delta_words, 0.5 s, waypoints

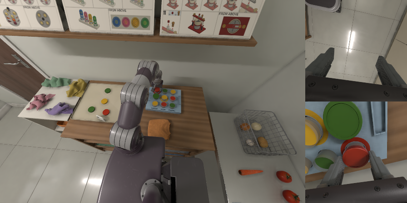R 41 775 636, 4 98 20, -98 0 21, 56. L -412 652 -474, 0 100 0, -7 0 -100, 94. Base. Head -86 57. Camera 844, 0 84 54, 100 0 0

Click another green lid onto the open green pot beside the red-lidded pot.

R left 12 up 22 tipaway 0 open 15 L right 0 B500500500 E504500
